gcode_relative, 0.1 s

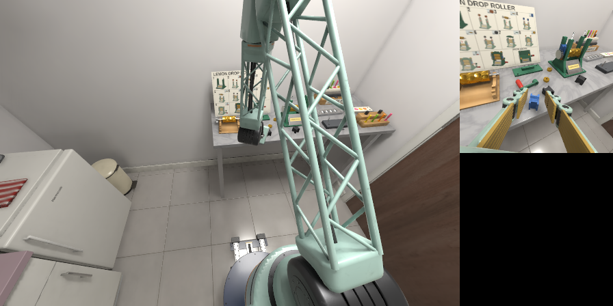R 766 -66 90, 71 -38 -60, -48 -88 -2, 50. Base. Camera 57 202 741, 64 -8 -76, -12 -99 0

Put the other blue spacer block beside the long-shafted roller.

G91 G1 X-1.2 Y2.1 Z-1.0
